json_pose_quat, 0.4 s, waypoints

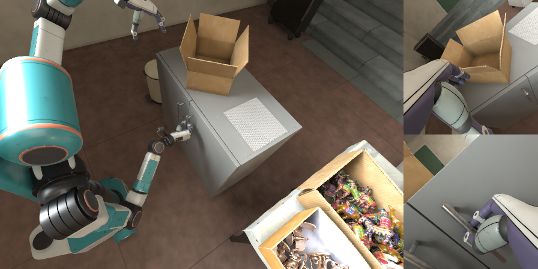R 600 61 235, 69 71 -16, 72 -69 0, 0, tips 16 44 121, 21 53 121, 6 48 122, -12 53 119, -27 57 107. L 529 252 636, 0 0 -100, -100 0 0, 93, tips 15 9 122, 21 -103 119, 4 -104 123, -13 -105 120, -28 -101 99. Camera 303 -391 1059, 34 36 -87, 84 -53 11
{"right": {"position": [0.600, 0.061, 0.235], "rotation": [0.253, -0.700, -0.298, -0.598], "gripper": 0.000, "thumb": [0.016, 0.044, 0.121], "index": [0.021, 0.053, 0.121], "middle": [0.006, 0.048, 0.122], "ring": [-0.012, 0.053, 0.119], "little": [-0.027, 0.057, 0.107]}, "left": {"position": [0.529, 0.252, 0.636], "rotation": [0.001, 0.707, -0.707, 0.000], "gripper": 0.093, "thumb": [0.015, 0.009, 0.122], "index": [0.021, -0.103, 0.119], "middle": [0.004, -0.104, 0.123], "ring": [-0.013, -0.105, 0.120], "little": [-0.028, -0.101, 0.099]}}

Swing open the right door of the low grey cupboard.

{"right": {"position": [0.591, 0.057, 0.236], "rotation": [0.257, -0.699, -0.300, -0.597], "thumb": [0.022, 0.080, 0.095], "index": [0.019, 0.033, 0.111], "middle": [0.005, 0.037, 0.116], "ring": [-0.012, 0.048, 0.117], "little": [-0.027, 0.055, 0.107]}, "left": {"gripper": 0.068, "thumb": [0.015, -0.008, 0.122], "index": [0.021, -0.087, 0.123], "middle": [0.004, -0.088, 0.123], "ring": [-0.012, -0.088, 0.120], "little": [-0.027, -0.090, 0.104]}}
